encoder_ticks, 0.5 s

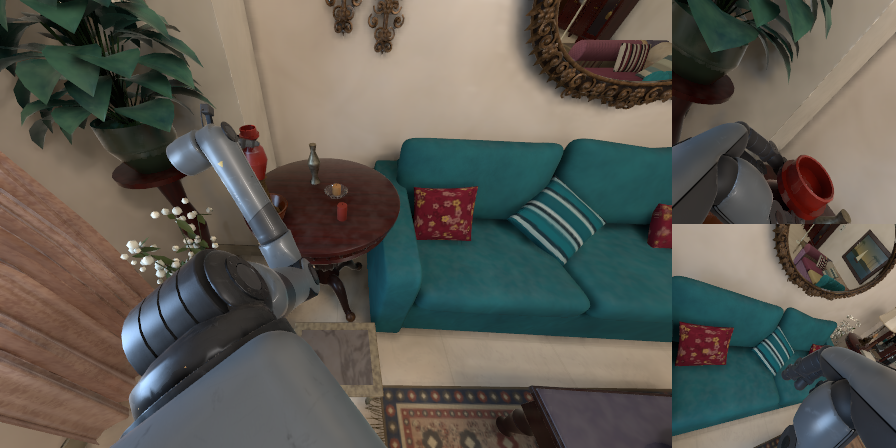R joints 123 40 -65 54 -96 98 -139, 579 14 1320, 0 0 -100, 100 0 0, 96, tips 17 -13 122, 29 106 124, 6 107 125, -18 107 121. L joints 29 19 74 121 9 -85 59, 347 715 1069, 94 11 -32, 17 -97 16, 16, tips 16 -23 123, 25 -65 125, 6 -45 63, -14 -43 57. Torso joints 585. Camera 106 63 1345, 49 54 -68, 74 -67 0
3444,2501,1305,2660,959,3165,462,96,17,-13,122,29,106,124,6,107,125,-18,107,121,2373,2262,2891,3423,2154,1084,2721,16,16,-23,123,25,-65,125,6,-45,63,-14,-43,57,585

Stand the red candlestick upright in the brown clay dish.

3444,2501,1305,2660,959,3165,462,96,17,-13,122,29,106,124,6,107,125,-18,107,121,2373,2262,2891,3423,2154,1084,2721,30,17,-16,123,26,-80,124,6,-43,72,-13,-41,64,585
